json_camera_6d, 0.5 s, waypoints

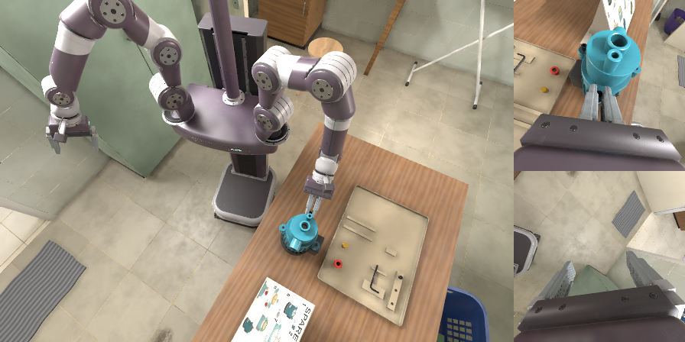R -610 -80 787, -33 61 72, -86 12 -50, 94. L 191 145 822, -21 92 33, -94 -28 17, 12. Base. Camera 1004, -3 -45 -89
{"right": {"position": [-0.610, -0.080, 0.787], "rotation": [0.397, 0.779, -0.484, -0.855, 0.123, -0.504], "gripper": 0.094}, "left": {"position": [0.191, 0.145, 0.822], "rotation": [-0.252, 0.275, -0.928, -0.944, -0.281, 0.173], "gripper": 0.012}, "base": [0.000, 0.000, 0.000]}

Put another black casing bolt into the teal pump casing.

{"right": {"position": [-0.610, -0.079, 0.787], "rotation": [0.397, 0.780, -0.484, -0.855, 0.122, -0.505], "gripper": 0.094}, "left": {"position": [0.193, 0.141, 0.821], "rotation": [-0.253, 0.279, -0.927, -0.944, -0.281, 0.173], "gripper": 0.027}, "base": [0.000, 0.000, 0.000]}
